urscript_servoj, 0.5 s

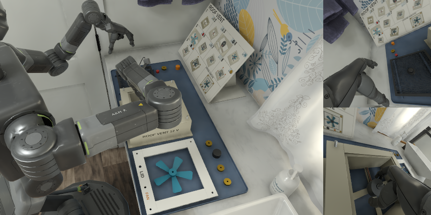R joints 88 11 -103 93 69 -109 151, 446 -65 40, 0 0 -100, 37 -93 0, 60, tips 15 9 124, 24 84 126, 6 84 126, -10 41 63, -22 40 57. L joints 41 29 -11 111 31 -106 20, 504 272 148, 0 0 -100, -100 0 0, 96, tips 15 12 123, 24 -105 124, 6 -106 125, -10 -40 66, -22 -39 60. Torso joints 347. Base. Camera 38 -630 822, 42 53 -74, 80 -61 2
servoj([1.5340, 0.1852, -1.8031, 1.6282, 1.2015, -1.9026, 2.6307]) # right
rq_move(94) # right
set_thumb([0.015, 0.009, 0.124]) # right
set_index([0.024, 0.084, 0.126]) # right
set_middle([0.006, 0.084, 0.126]) # right
set_ring([-0.010, 0.041, 0.063]) # right
set_little([-0.022, 0.040, 0.057]) # right
servoj([0.7157, 0.5095, -0.1981, 1.9370, 0.5343, -1.8543, 0.3563]) # left
rq_move(0) # left
set_thumb([0.015, 0.012, 0.123]) # left
set_index([0.024, -0.105, 0.124]) # left
set_middle([0.006, -0.106, 0.125]) # left
set_ring([-0.010, -0.040, 0.066]) # left
set_little([-0.022, -0.039, 0.060]) # left
set_torso([0.347])
set_base([0.000, 0.000, 0.0000])

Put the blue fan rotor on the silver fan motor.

servoj([1.6703, 0.2801, -1.8120, 1.8003, 1.2485, -1.8815, 2.5408]) # right
set_thumb([0.015, 0.008, 0.124]) # right
set_index([0.024, 0.085, 0.126]) # right
set_middle([0.006, 0.085, 0.126]) # right
set_ring([-0.010, 0.040, 0.066]) # right
set_little([-0.021, 0.039, 0.060]) # right
servoj([0.7181, 0.5087, -0.1993, 1.9390, 0.5338, -1.8576, 0.3577]) # left
set_ring([-0.010, -0.040, 0.067]) # left
set_little([-0.021, -0.039, 0.060]) # left
set_base([0.000, 0.000, -0.0001])
